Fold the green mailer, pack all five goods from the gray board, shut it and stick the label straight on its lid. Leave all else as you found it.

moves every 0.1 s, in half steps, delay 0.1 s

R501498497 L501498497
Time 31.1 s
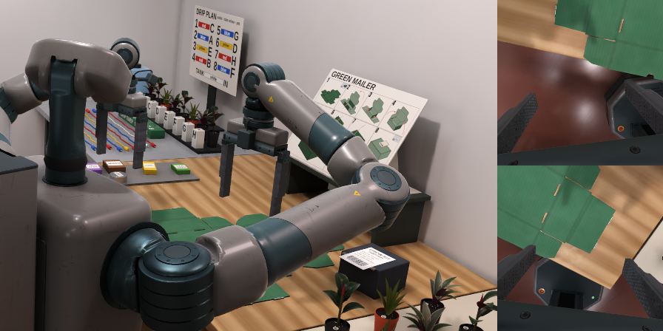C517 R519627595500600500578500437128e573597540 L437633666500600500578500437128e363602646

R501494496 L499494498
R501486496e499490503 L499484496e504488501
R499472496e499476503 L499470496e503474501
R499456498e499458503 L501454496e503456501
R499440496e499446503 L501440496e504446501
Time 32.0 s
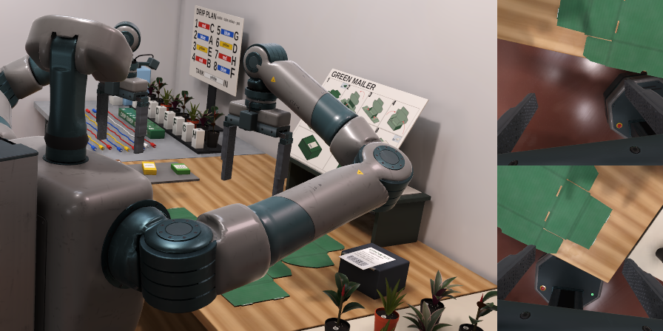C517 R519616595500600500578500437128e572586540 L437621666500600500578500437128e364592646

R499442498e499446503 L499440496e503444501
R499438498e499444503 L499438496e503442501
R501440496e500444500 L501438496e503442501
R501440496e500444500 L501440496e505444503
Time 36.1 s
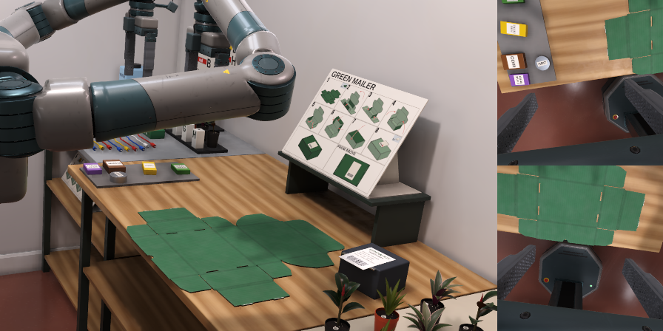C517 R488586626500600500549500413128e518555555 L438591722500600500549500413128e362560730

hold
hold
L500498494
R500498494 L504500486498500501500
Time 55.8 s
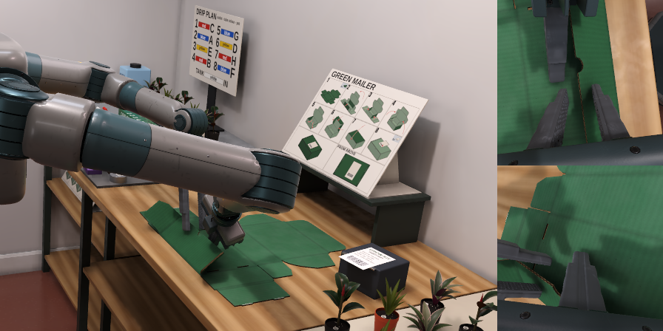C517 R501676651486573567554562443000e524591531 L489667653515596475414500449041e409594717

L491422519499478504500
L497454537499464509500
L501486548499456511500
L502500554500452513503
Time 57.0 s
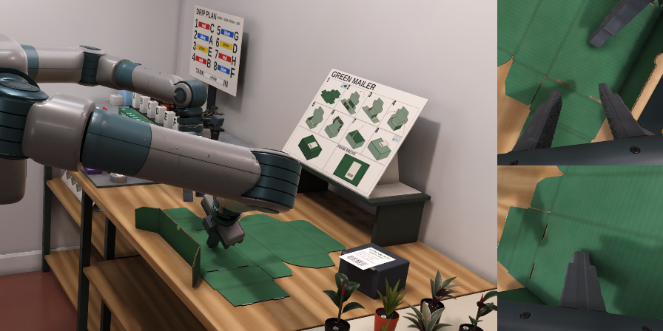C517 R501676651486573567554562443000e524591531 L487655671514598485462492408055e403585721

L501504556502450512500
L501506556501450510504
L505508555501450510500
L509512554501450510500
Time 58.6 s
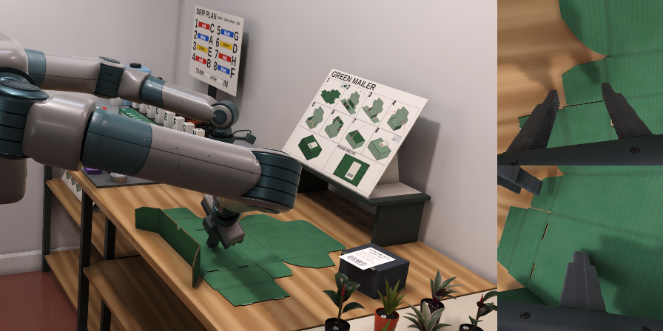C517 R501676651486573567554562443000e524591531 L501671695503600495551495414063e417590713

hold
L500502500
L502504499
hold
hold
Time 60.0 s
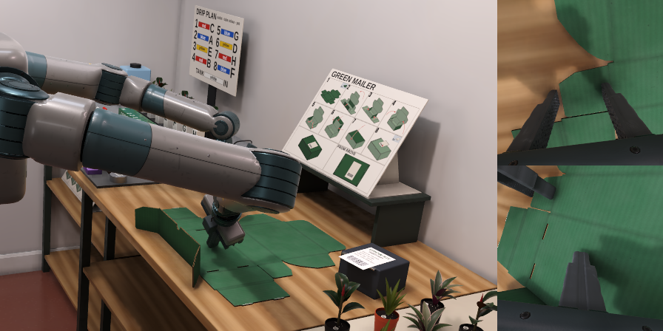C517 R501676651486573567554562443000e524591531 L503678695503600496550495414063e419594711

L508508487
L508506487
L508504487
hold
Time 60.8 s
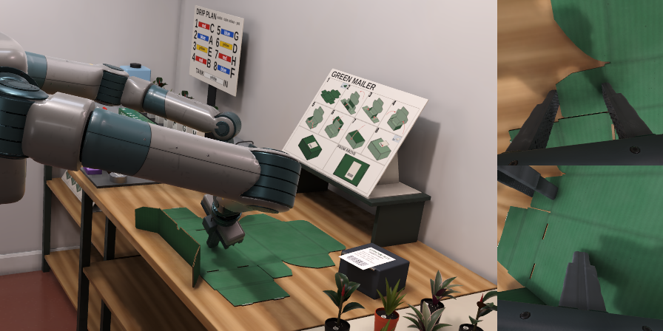C517 R501676651486573567554562443000e524591531 L503678694502600497550496414064e420594710

L507468489
L508464485
L511462482
L512464479e511478496
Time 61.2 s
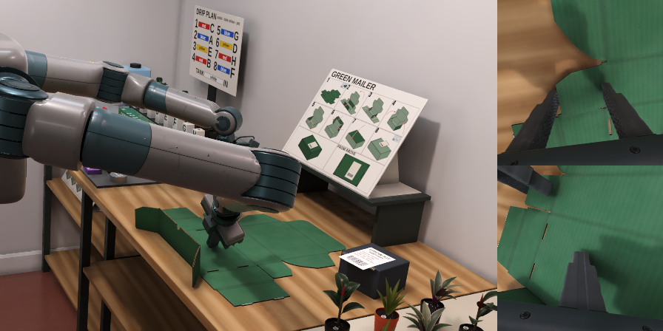C517 R501676651486573567554562443000e524591531 L504674694502600497550496414064e420592710

L513466475
L516470472
L518472469
L519476467
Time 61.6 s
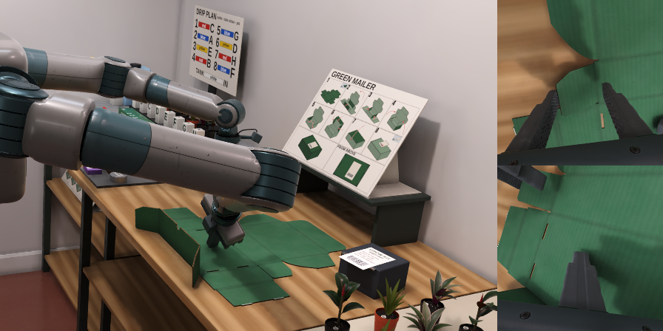C517 R501676651487573567554562443000e524591531 L505668692502600497550496414065e421589710

L520478464
L521486462
L525492459496500499485
L529502453500500500500
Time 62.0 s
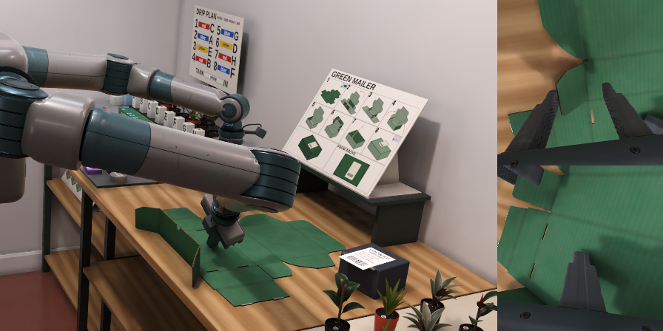C517 R501676651487573567554562443000e524591531 L507664688502600498550497414065e424586708

L534512447503500503472
L537530444503502503500
L534548447501502502493
L530564455
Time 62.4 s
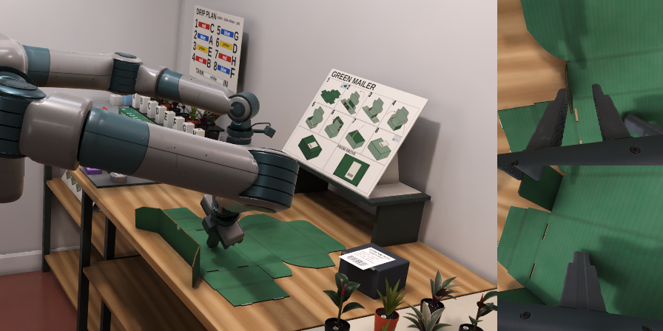C517 R501676651487573568554562444000e524591531 L512661679499600501551501414029e431585703

L523572467
L517578480e521536472
L513572481
L512546479
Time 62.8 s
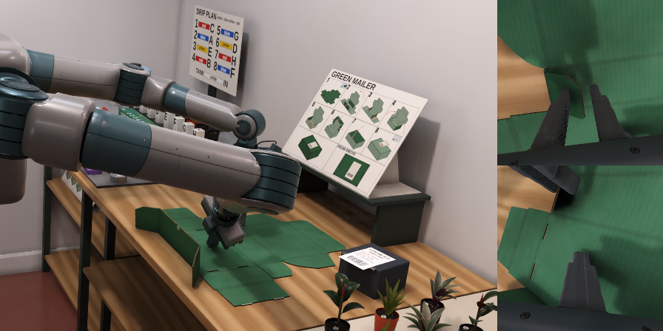C517 R501676651486572567554563444000e524592531 L516671674499600500550500414030e436590697

L507536483
L506526492
L501516497
hold
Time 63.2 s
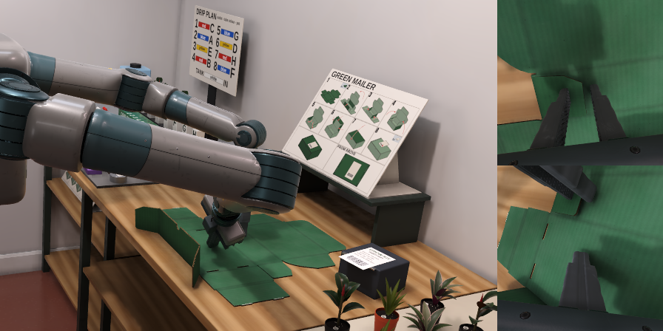C517 R501676651486573567554562443000e524591531 L517676671500600500550500413030e437593695

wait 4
L500504500
L495486506
L492464513
L485438526
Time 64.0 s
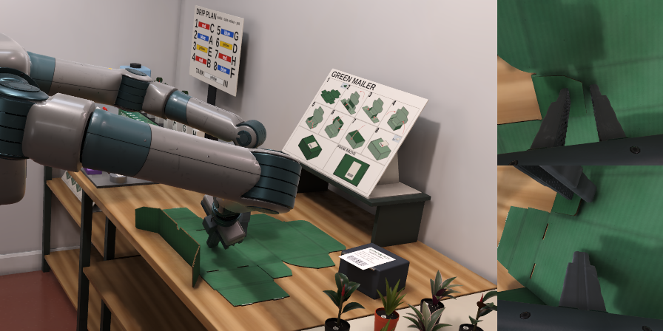C517 R501676651486573567554562444000e524591531 L517676672500600500550500413030e437593695

L480422536
L482412535
L488412535500500500485e484448524
L504434547
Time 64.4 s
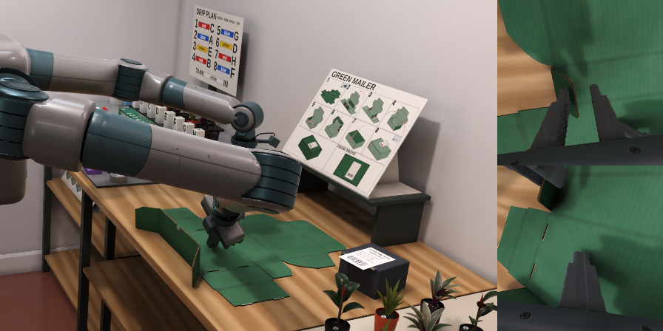C517 R501676651486573567554562444000e524591531 L515664676500600500550500413030e434588700

L521464567500500500470
L533492584
L538508587
L527510565
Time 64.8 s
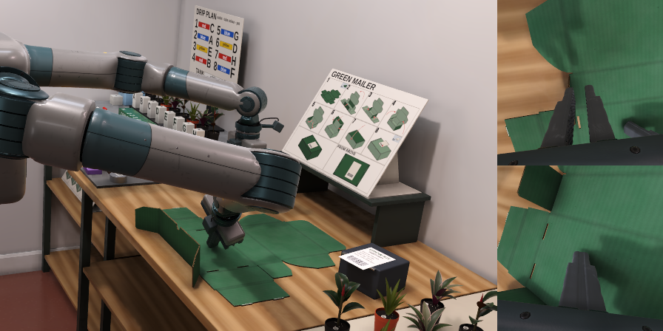C517 R501676651486573567554562444000e524591531 L518657686500600500550500413001e434583701

L517506539
hold
hold
hold
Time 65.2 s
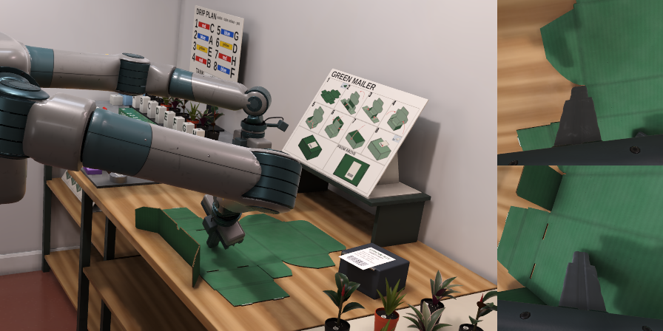C517 R501676651486573567554562443000e524591531 L520658693500600500550500413000e436583699

hold
L498502501
hold
hold
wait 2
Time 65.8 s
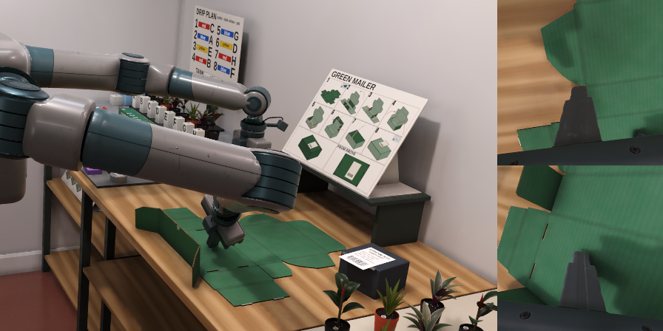C517 R501676651486573567554562443000e524591531 L520658693500600500550500413000e435583699

L500522500
L500542500
L499560498
L497562499
L485536492
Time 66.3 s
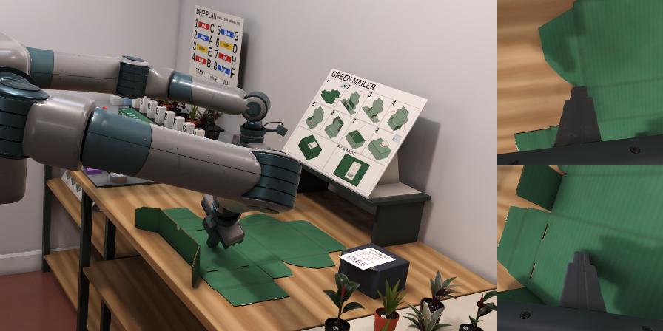C517 R501676651486573567554562444000e524591531 L520663693500600500550500413000e436586698

L472504486e479498521
L462476479501500497500e465482536
L455462477504500492500e456470547
L449460470505500490500e449476550
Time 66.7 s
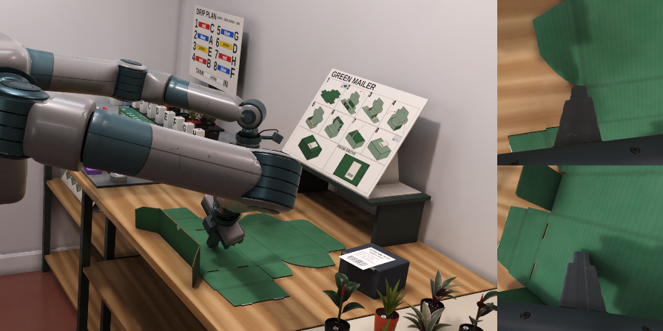C517 R501676651486573567554562444000e524591531 L517666691501600501550500413000e433587701

L442464468507500489500e442480550
L434472464505500490500e447488544
L434482462e449488539
L434494462e459496530
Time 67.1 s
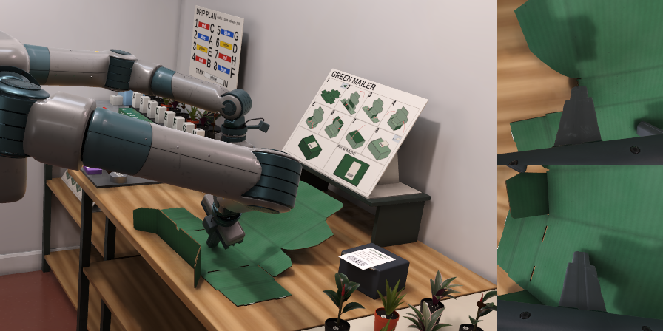C517 R501676652486573567554563444000e524591531 L510659687508600505550500413000e424583709

L434504464
L437512466496502508500
L439520465492502513500
L444524469488500523500
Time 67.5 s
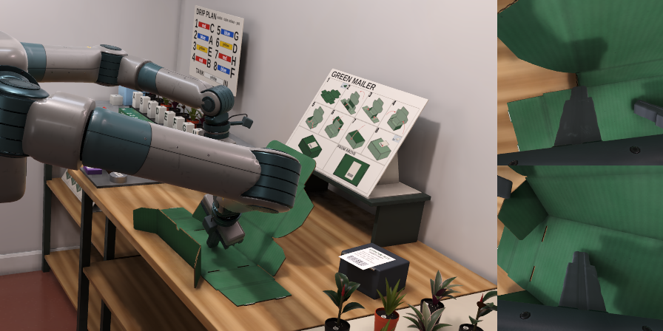C517 R501676652486573567554562444000e524591531 L500657681510599506550500413000e417582714

L454528473484500528500
L469538481
L482546489
L487546493496500508500
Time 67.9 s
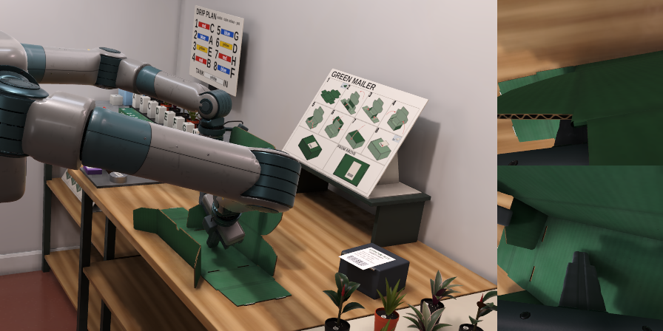C517 R501676652486573567554562444000e524591531 L493660677499600499550500413000e418584713

hold
hold
hold
R497510497 L498542501
R501482496
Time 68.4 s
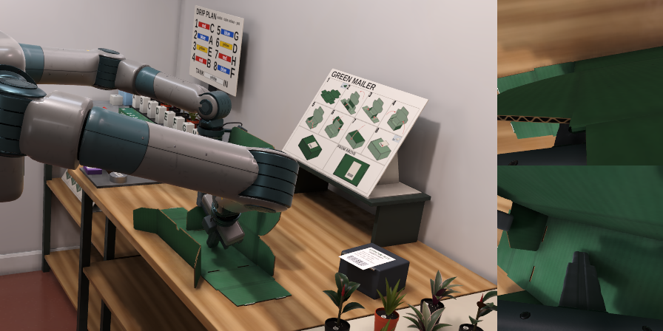C517 R501676652487573568554562444000e524591531 L492661676498600499550500413000e418585713

R509454482490500503500
R521434462491500505500
R544440434490500507500
R559470408489498512500
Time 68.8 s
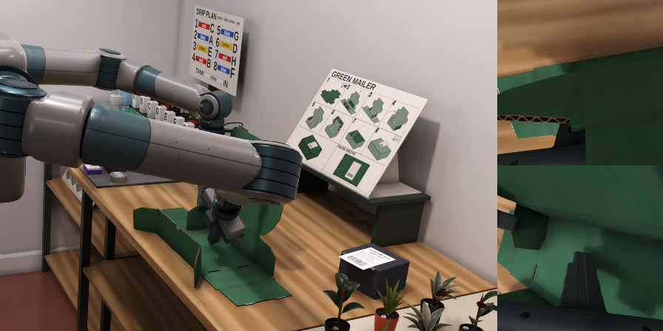C517 R502672649486575565554561441000e525586530 L492661676497600499550500413000e418585713

R571494392486498515500
R575506386486498515500
R574508382486498515500
R574508382486498515500
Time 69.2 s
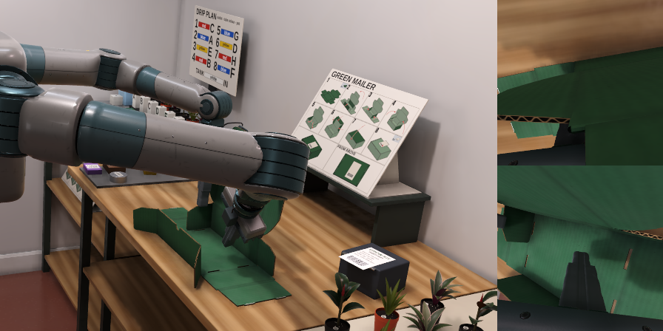C517 R512668634482578560550560437000e526581517 L492661676497600499550500414000e418585713

R576508382486498515500e489516420
R579510385486500515500e489512432
R589510405486500515500e494510462
R601510434487500512500 Le508518493
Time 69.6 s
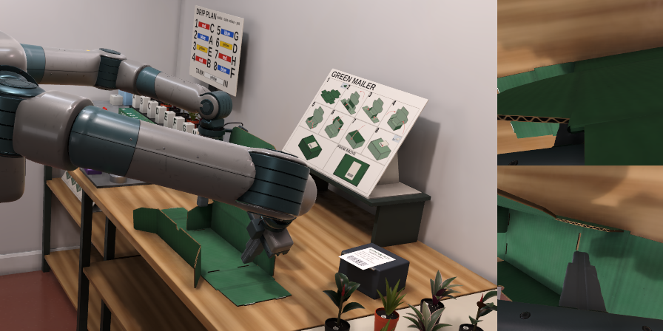C517 R524669615475581554546559433000e524584503 L492661676497600499550500414000e418584713

R612512483
R614512529
R594516565
R566520582
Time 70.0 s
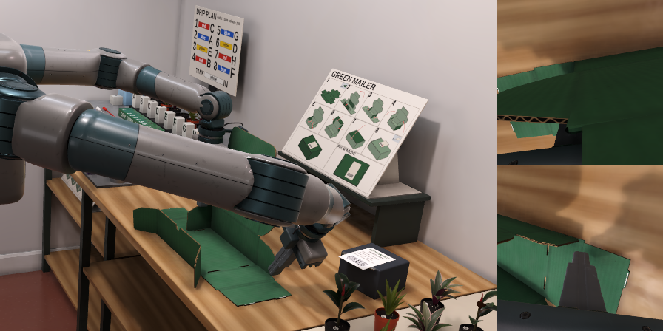C517 R541671609470582550543558430000e524587505 L492661676497600499550500414000e418584713

R515524588
R473526582
R460520559
R471512534
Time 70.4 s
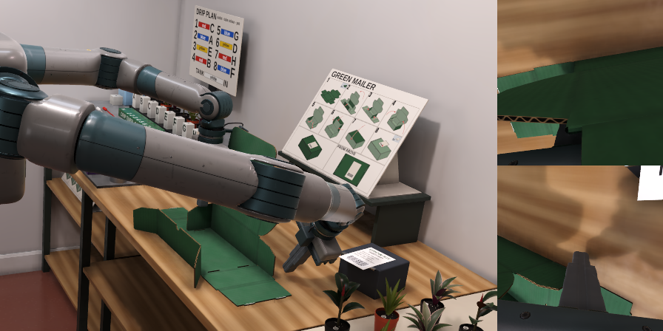C517 R546674621470582549543558430000e524591520 L492661676497600499550500413000e418584713

R488506514
hold
hold
hold
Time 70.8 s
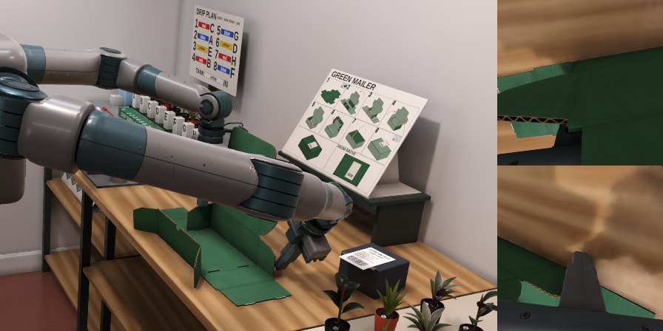C517 R543675625471582549543557430000e524591522 L492661676497600499550500413000e418584713

hold
hold
R501504504
R504506505
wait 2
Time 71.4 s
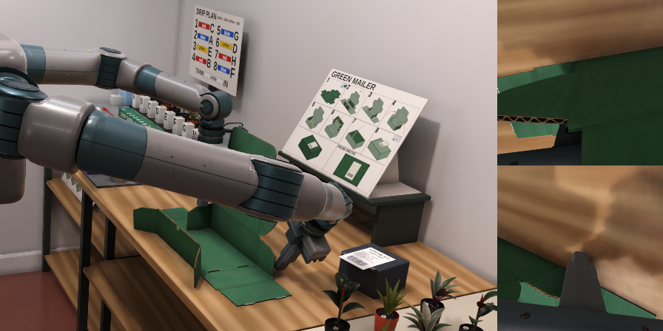C517 R543675625471582549543557430000e524592522 L492661676497600499550500413000e418584713

hold
R497502499
R483502485504508492500
R462502466509514482500e504464413
R449500459511520474500e503442398
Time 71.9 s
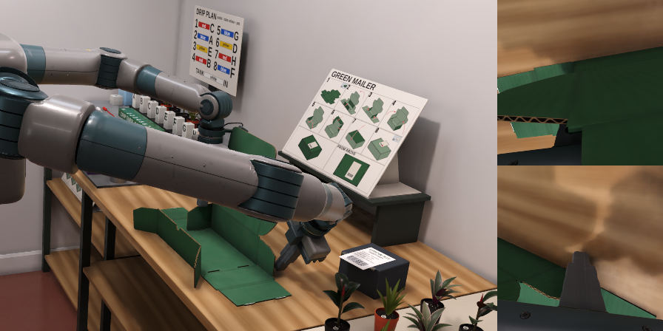C517 R542676625471582549543557430000e524592521 L492661676497600499550500413000e418584713

R449498466507520468500
R453498479500518468500
R461498489497514470500
R464498493495512472500e504440513
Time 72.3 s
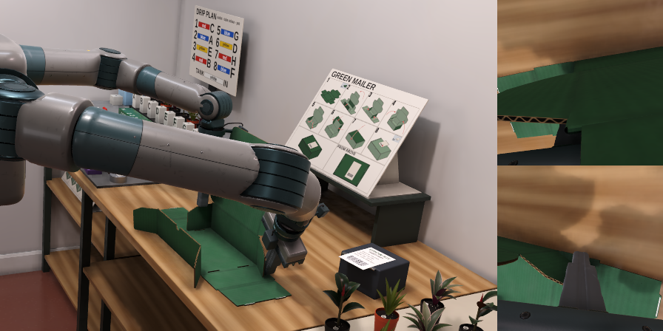C517 R535676619491583555544553427000e525581509 L492661676497600499550500413000e418584713

R464500499493510471500e500484506 Le503522495
R466500505492510467500
R466500511488512462500
R467498515488512456500
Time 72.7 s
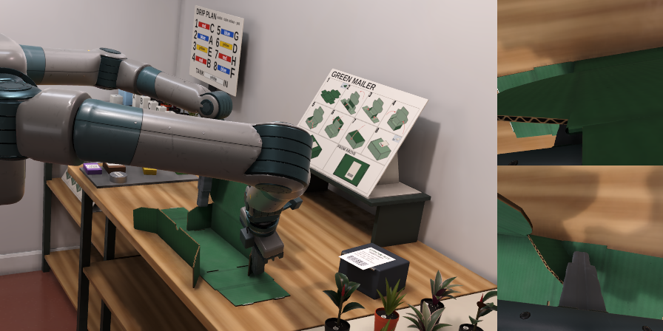C517 R529676618507585552547542423000e526575510 L492661676497600499550500413000e418584713

R467496521484512455500
R469498527479508460500
R472498532473504469500
R475502533469502474500
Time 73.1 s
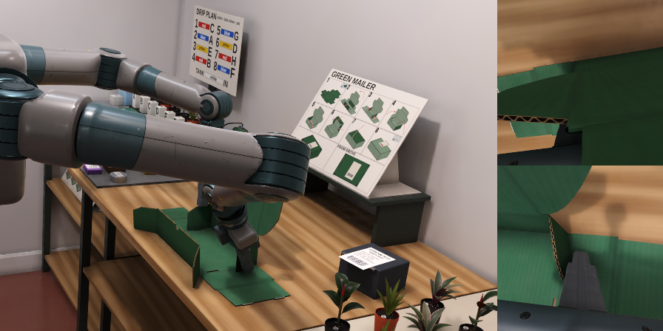C517 R524675620530585544550525417000e526581518 L492661676497600499550500413000e418584713

R476502537468500479500
R475504548474500485500
R480502557482500489500
R491502564 L498542501
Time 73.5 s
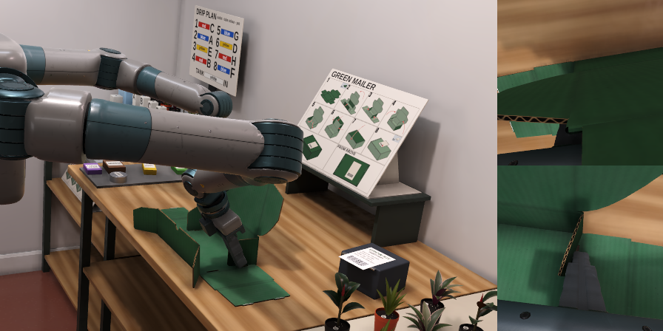C517 R520675625541586530552505415000e524579537 L492661676497600499550500413000e418584713

R503502564
R516502558
R521502546
hold
